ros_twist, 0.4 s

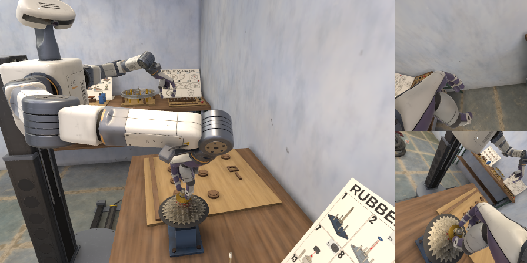R 524 -449 162, 0 1 -100, -50 87 1, 13, tips 15 27 124, 15 67 125, 6 43 74, -10 40 66, -21 40 59. L 466 361 237, 1 -1 -100, -86 -50 -1, 55, tips 15 -12 124, 24 -82 125, 7 -82 125, -10 -40 66, -21 -39 59. Base. Camera 513 -963 526, 9 93 -36, 100 -9 0

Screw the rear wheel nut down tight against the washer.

right_twist: {linear: {x: 0.003, y: 0.000, z: 0.000}, angular: {x: -0.02, y: 0.00, z: -0.67}}
right_gripper: {position: 0.006}
right_thumb: {thumb_x: 0.001, thumb_y: 0.009, thumb_z: 0.000}
right_index: {index_x: 0.003, index_y: -0.021, index_z: 0.000}
right_middle: {middle_x: 0.000, middle_y: 0.000, middle_z: 0.000}
right_ring: {ring_x: 0.000, ring_y: 0.000, ring_z: 0.000}
right_little: {little_x: 0.000, little_y: 0.000, little_z: 0.000}
left_twist: {linear: {x: 0.000, y: 0.000, z: 0.000}, angular: {x: 0.00, y: 0.00, z: 0.00}}
left_gripper: {position: 0.056}
left_thumb: {thumb_x: 0.000, thumb_y: 0.000, thumb_z: 0.000}
left_index: {index_x: 0.000, index_y: 0.000, index_z: 0.000}
left_middle: {middle_x: 0.000, middle_y: 0.000, middle_z: 0.000}
left_ring: {ring_x: 0.000, ring_y: 0.000, ring_z: 0.000}
left_little: {little_x: 0.000, little_y: 0.000, little_z: 0.000}
cmd_vel: {linear: {x: 0.000, y: 0.000}, angular: {z: 0.000}}
